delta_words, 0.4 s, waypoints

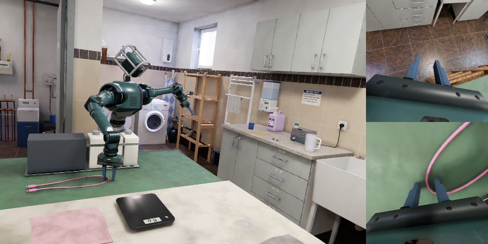R -312 532 1183, -2 100 0, -100 -2 -2, 34. L 104 280 1991, 64 77 3, 6 -1 -100, 34. Base. Camera 1405, 2 18 98, 99 -10 0

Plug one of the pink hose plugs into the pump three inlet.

R left 1 tipaway 0 close 32 L near 1
